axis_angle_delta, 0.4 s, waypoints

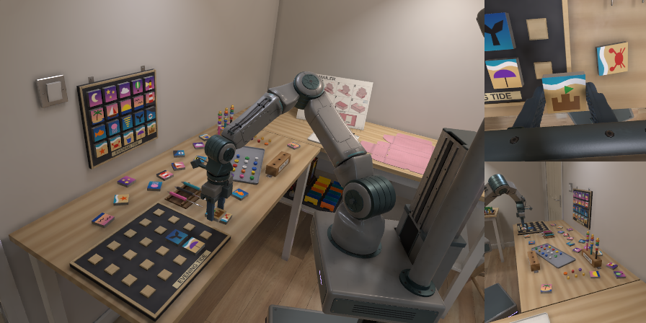R 500 -19 891, 0 -1 -100, -40 -92 0, 49. Base. Camera 408 804 1536, 3 -88 -48, -99 -8 9

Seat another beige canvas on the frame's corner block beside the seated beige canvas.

position: 2.2 3.1 -0.9; rotation: 0.04 -0.36 -0.93 0.8; gripper: 4.3
base: 0.0 0.0 0.0
